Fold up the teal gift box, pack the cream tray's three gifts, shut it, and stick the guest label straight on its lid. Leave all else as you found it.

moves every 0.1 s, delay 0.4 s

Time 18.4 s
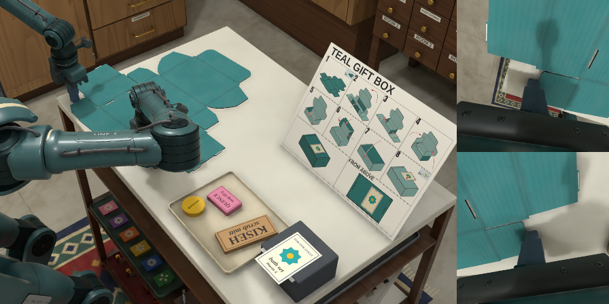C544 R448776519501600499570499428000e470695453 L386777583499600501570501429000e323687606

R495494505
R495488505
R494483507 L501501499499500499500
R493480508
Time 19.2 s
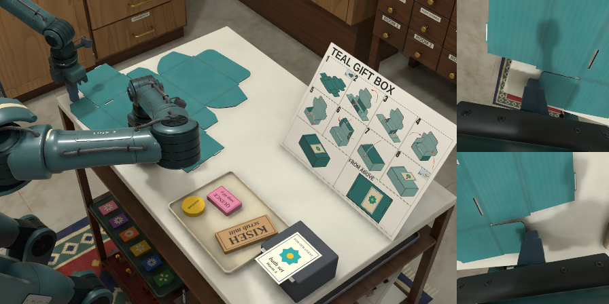C544 R446769521501600499570499428000e470692454 L385777583499600501570501429000e323687606

R485494517
R483503519
R482510520502500502500
R482512519504500504500
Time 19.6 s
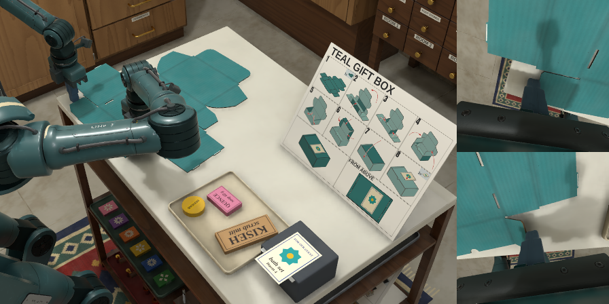C544 R442762525500600499570499428000e470688457 L385777583499600501570501429000e323687606

R484514517505500504500
R486516514505500504500
R490518511
R493518507e497508510
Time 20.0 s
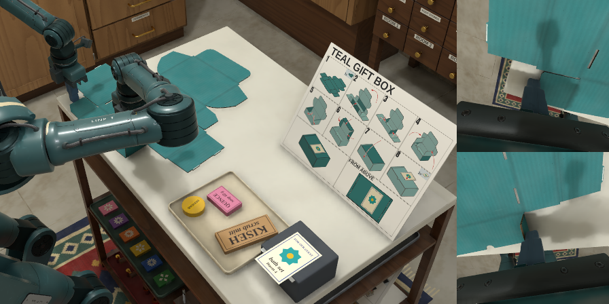C544 R435765533497600502570503428000e468691466 L385777583499600500570501429000e323687606

R495515504e497506509
R498510502e499505503 L501501498
R499506502e500502501 L502500497
R500505501 L504499496
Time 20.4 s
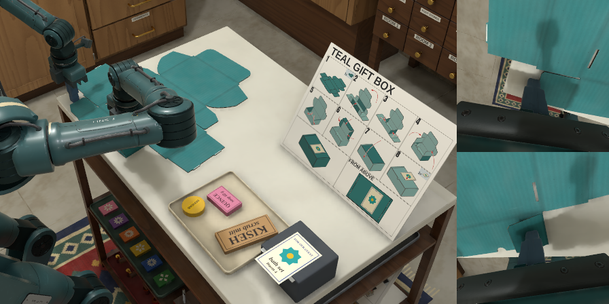C544 R430772537494600506570509429000e467696470 L385777583500600500570501429000e323687606

L504494495
L505488494
L506483493
L507481492
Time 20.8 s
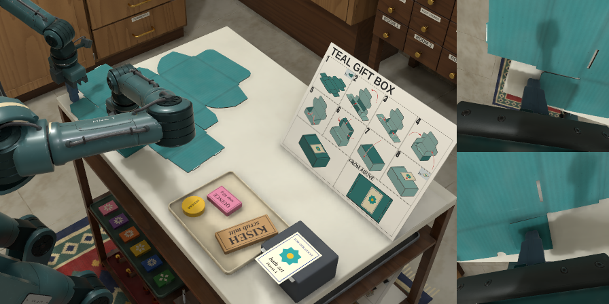C544 R429774538494600506570509429000e467696471 L385777583499600501570501429000e323687606

L509481491
L510482489
L513484487
L514488485
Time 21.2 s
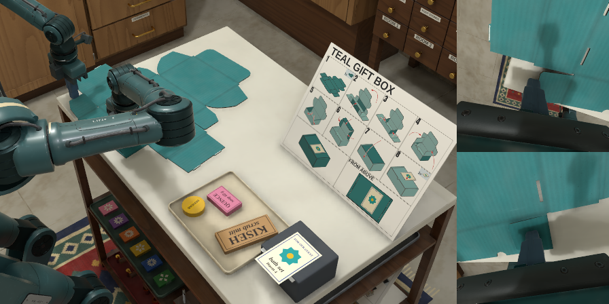C544 R429774538494600506570508429000e467696471 L386771582499600501570502429000e323684606

L517496483
L518504481
L519511480498500498500e522503495
L519512482496500496500
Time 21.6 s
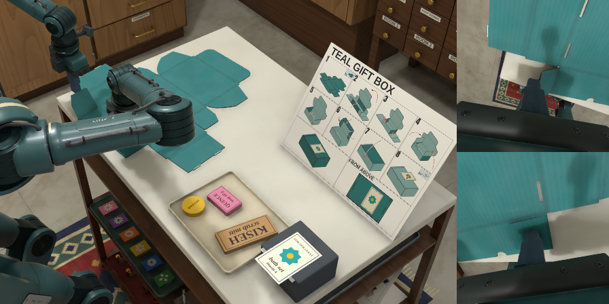C544 R429774538494600506570508429000e467696471 L391763578499600501570501429000e326681605

L517514484495500495500
L514516486496500495500
L511518490497500497500
L508519493
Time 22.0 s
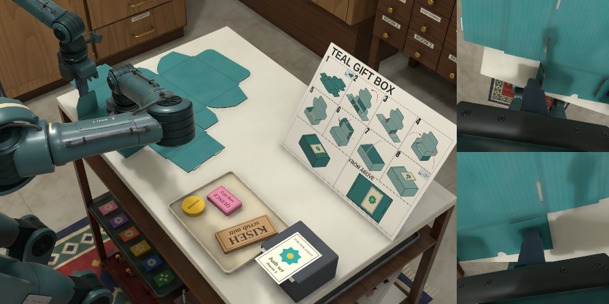C544 R429774538494600506570509429000e467696471 L398766570502600498570497429000e335683603

L505515496
L502510498
L501505499
L501504500
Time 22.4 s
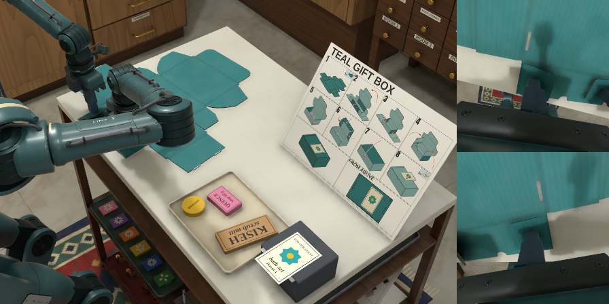C544 R429774538494600506570509429000e467696471 L403773565506600493570491429000e339688602

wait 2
R499481501 L501480500501500501500
R502458502499500500500 L501457502e495475499
R512448504499500499500 L503448512501500501500e490471500
R524456506499500499500 L506457525501500501500e490479500
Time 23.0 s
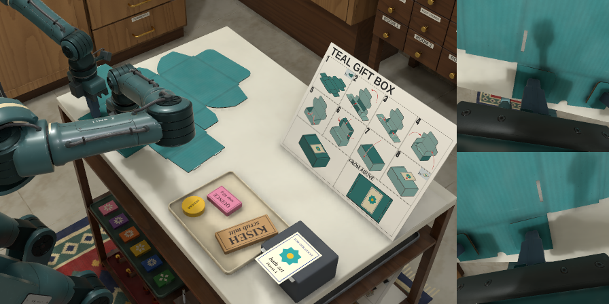C544 R429774538494600506570509429000e467696471 L403775564506600494570491429000e340689602

R540477511499500499500 L512478540e493493501
R552495514498500499500 L516495551501500501500e498502501
R557503515 L516503556501500502500
R558504515499500498500 L516504557
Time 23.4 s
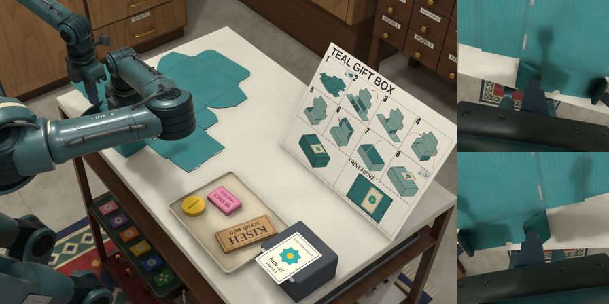C544 R432758539495600505570507429000e467688469 L404759568505600495570493429000e337680602

R558504516499500498500 L517504557502500501500
R557505516499500498500e495506517 L517504556
R555509515499500498500e492506522 L517508554502501501500
R550516513e491511525 L515516550e524517490
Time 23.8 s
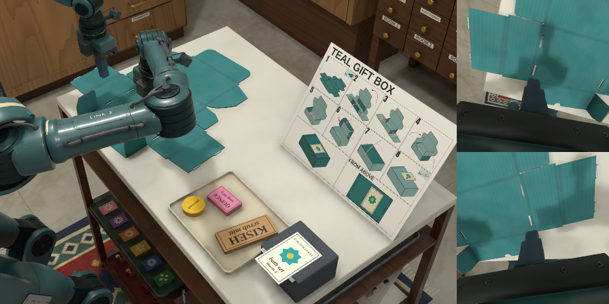C544 R454755545496600503570505428000e467689470 L411756589503600496570495429000e338682602

R534533509499500498500 L510534533502500501500
R516546504 L505545515
R504544501499500498500 L502544503502500501500
R501529501 L501529501
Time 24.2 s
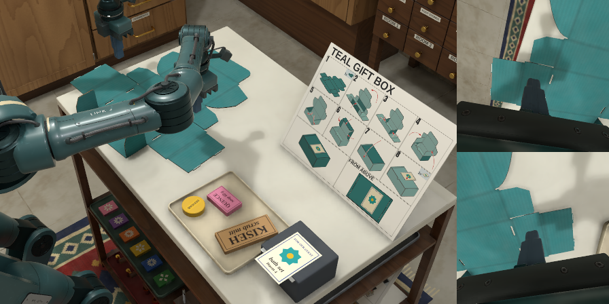C544 R478758551498600501570503428000e464693478 L418759612501600498570497429000e346689599

R499514501 L501513500
hold
hold
hold
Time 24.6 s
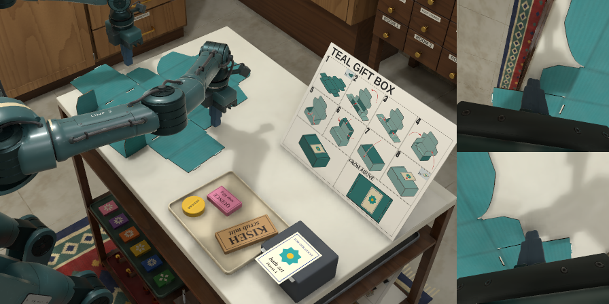C544 R484774553499600500570501428000e461702484 L420775619500600499570500429000e351698597

L500500500
R497501502 L501500499
R494501505 L503500497
R492501507 L504500496
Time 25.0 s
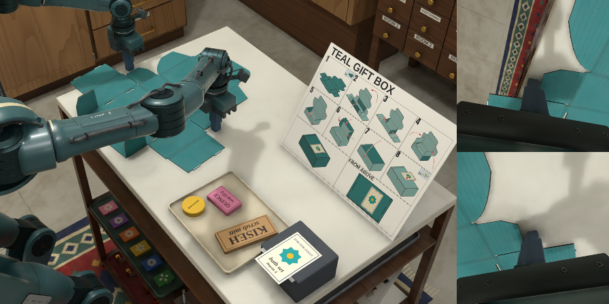C544 R484775553500600500570500428000e461702484 L420777619500600500570500429000e352699597

R494501506
R496497504
R496492504
R495485505 L502500498
R494482506e500486500
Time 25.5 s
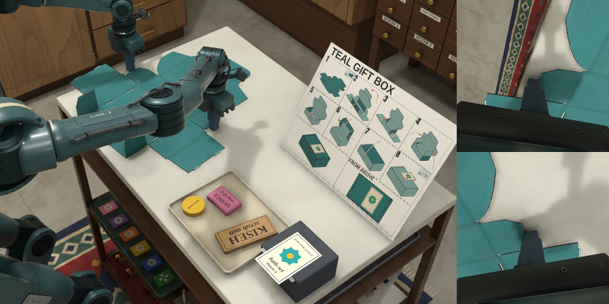C544 R483775554500600500569500428000e461702485 L420777618500600500570500429000e352699596

R493480507e500488504
R492481509e498489503
R490482510
R488484512
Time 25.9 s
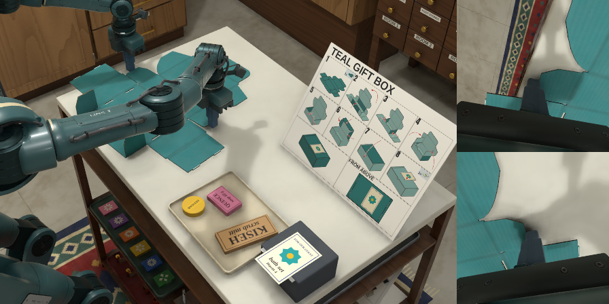C544 R482772555500600499569499428000e461699485 L420777618499600501570501429000e352699596

R485491515
R482498518
R480507520501499501500
R481511519503500502500
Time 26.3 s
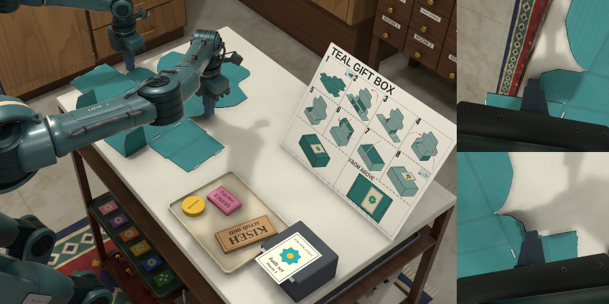C544 R479764558500600500569500428000e460695487 L420777618500600501570501429000e352698596

R483513518504500504500
R485515516505500505500
R488517513504500504500
R491519509
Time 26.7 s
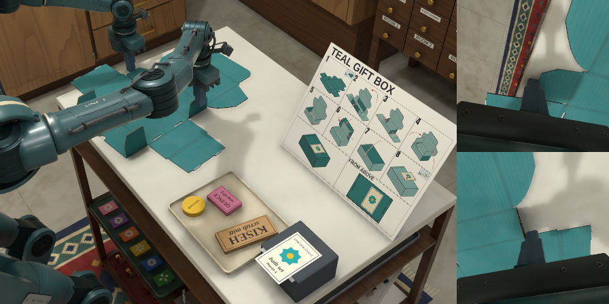C544 R472764565499600500570501429000e456697493 L421777618500600500570500429000e353698596

R494517506
R497513503
R498508502 L501500499
R499506501 L502500498
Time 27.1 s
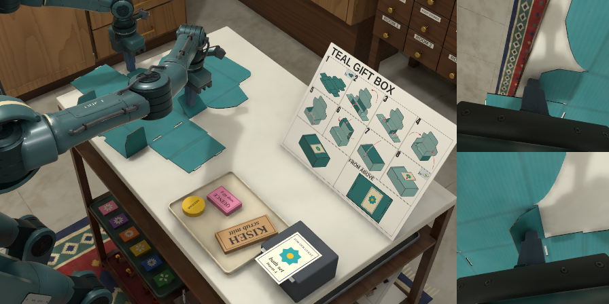C544 R466770572493600506570509429000e453702496 L421777618500600500570500429000e353698596

L503497497
L503492496
L504486495
L506483494
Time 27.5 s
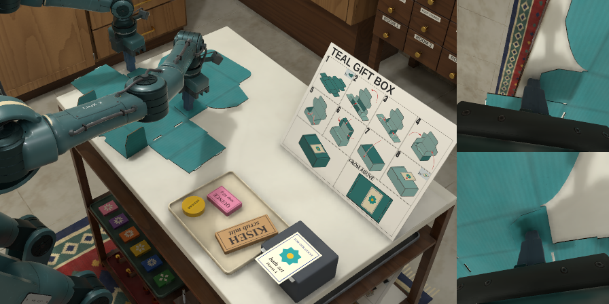C544 R465774573494600506569509429000e452704497 L421777618500600500570500429000e353698596

L508482492
L510482491
L511483489
L513486487
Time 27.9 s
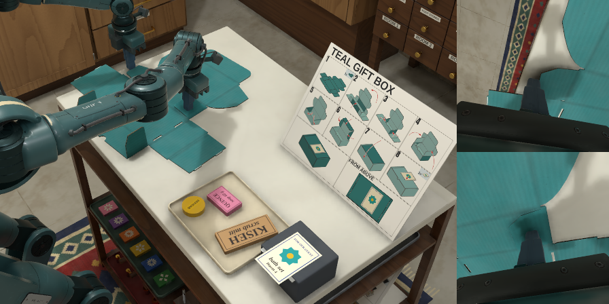C544 R465774573494600506569509429000e452704498 L421772617500600501570501429000e352696596

L515491485
L517499482
Re500503501 L519508481498500499500e515503489
L520517479497500498500
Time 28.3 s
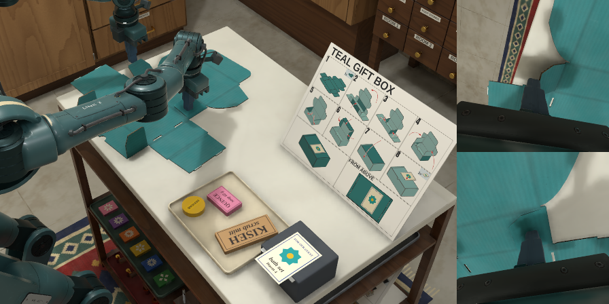C544 R465774573494600506569509429000e451704498 L425765614500600500570500429000e354692595

L518516483496500496500
R499506500 L516516485496500495500
L513518488496500496500
L510519492
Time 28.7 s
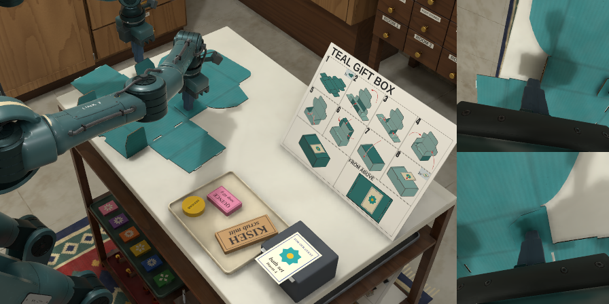C544 R465774573494600506569509429000e452704497 L431765606501600499570499429000e360693591

L506517495
L504514497
L502509499
hold
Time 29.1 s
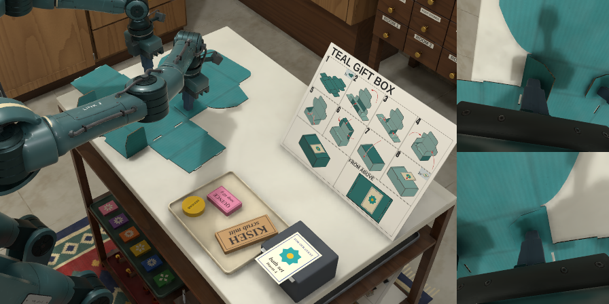C544 R465774573494600507569509429000e452704497 L437771600506600494570491429000e363699588

hold
hold
R499484501e503488497 L501481500
R498462500e507475495 L501461499500502500540e494474505
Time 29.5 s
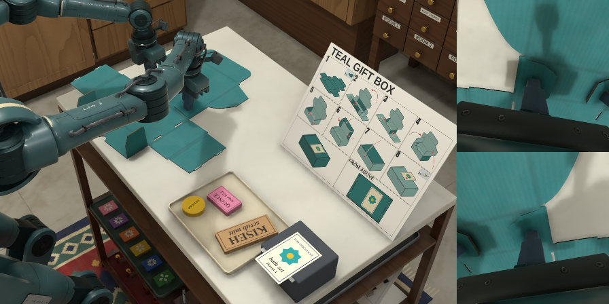C544 R465774573494600507569509429000e452704497 L439775599507600494570491429000e364701587

R495450494500497499500 L500453495501510498540
R489458485500492499540 L498462488502520496540
R484477477500481499540 L498479480502528495540
R479492471500470499540 L498492472502533494540
R476499468500463499540e515493473 L498501467502535494540e492496506
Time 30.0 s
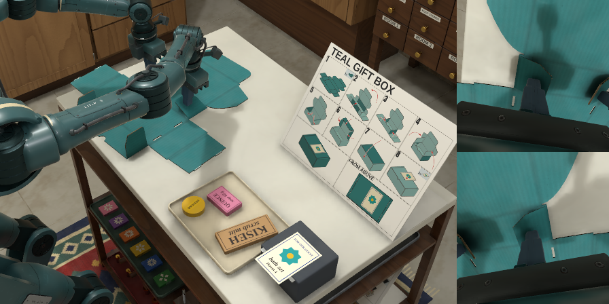C544 R464764573494600506570509429000e455696495 L439765599507600494568491427007e362693589

R476499468499463498540 L498502468502535494537
R475500468499463498540 L498503469502535494500
R475500467500462498540 L498503468502535493500
R476500467500463498534 L498504468502535494500
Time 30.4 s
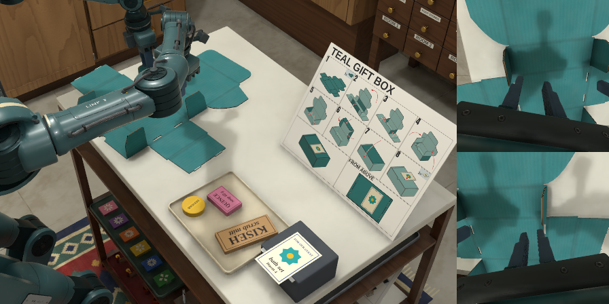C544 R457755562494600505589507455026e462691483 L438757589512599493531489406043e357689593

R476500467499462498500e506495481 L498506469502536494500e500505501
R475500468499462498500e505494483 L499514475502535494500e501510500
R476499469499464498500e505496483 L499523483501533494500e501514501
R480500474499470499500e503498487 L499526491501525495500e502517498
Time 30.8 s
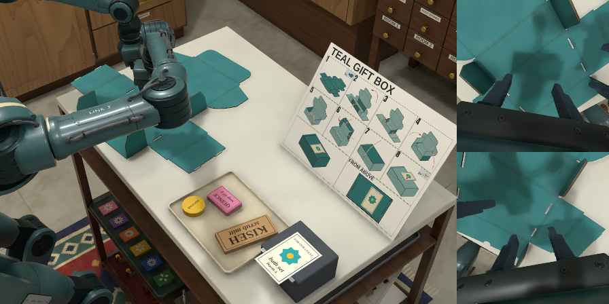C544 R446755549496600502600503508062e466690473 L437758576517598489480492402076e356691594

R485500480499478499500 L500523497501515497500
R492500489500488500500 L500514500500507499500
hold
L500500500
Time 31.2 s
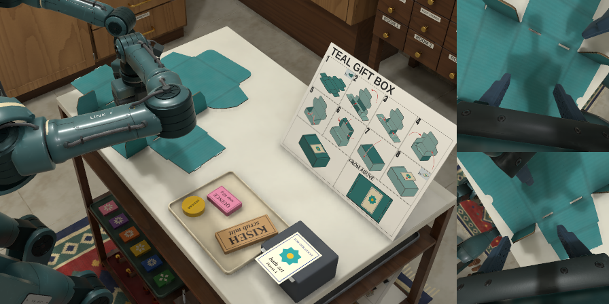C544 R436755535499600500581500558082e468688467 L437765566518597482435498424076e356696594

hold
R500504500 L500501500
R502522500 L501508500500499500500
R504540500499499500500 L502516499
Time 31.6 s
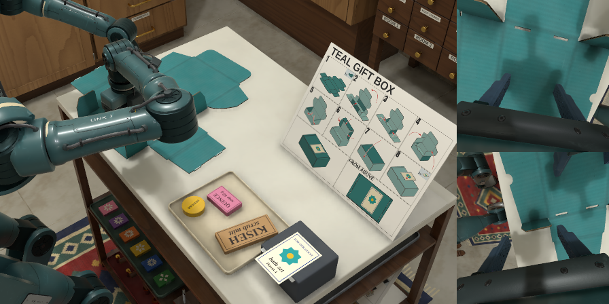C544 R433755531500600500571500570082e468688465 L437770566518597481428499430076e356698594

R504539500 L502518499
R502526501 L501513499
R504512503 L500508500
R507504507 L499510500500500500500
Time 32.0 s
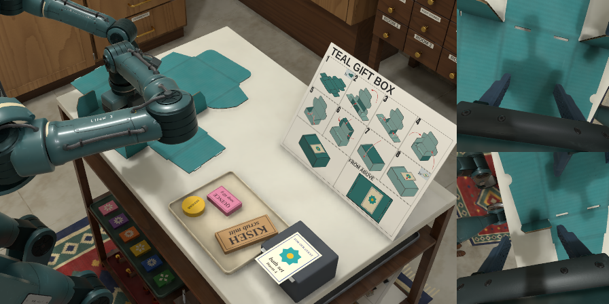C544 R434761531500600500572500570082e468692466 L437772566518597481429499430076e357700593

R508495508
R506487507e500491502
R508483507501500499500e500488500
R510483509e500489500
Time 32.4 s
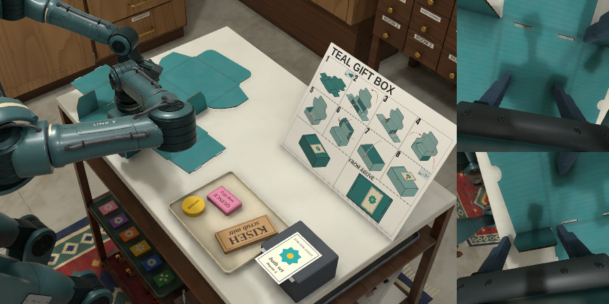C544 R435770532500600499571501571082e468696467 L438776566518597481429500430076e357702593

R513484512
R515486514501501499500
R516488516
R517491516502500498500
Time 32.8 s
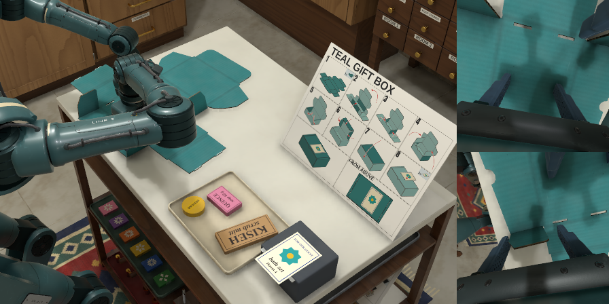C544 R438765534500600499571500571083e468692468 L438776566519596481429500430076e357702593

R518495517
R518499517
R519503517502501498500
R518506516
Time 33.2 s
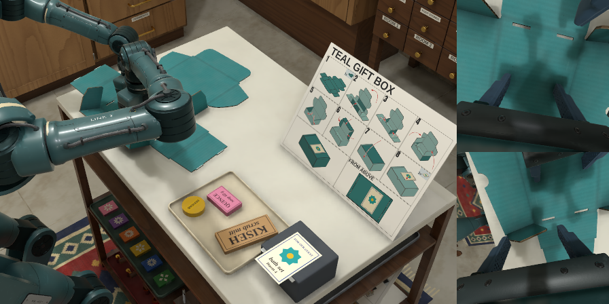C544 R442759539500600500571500570083e467690470 L438776566519596482429500429076e357702593

R516509514
R513511510501500498500 L499506499
R508511506 L499488499
R504510502501500498500 L498466498500500500464e496479505
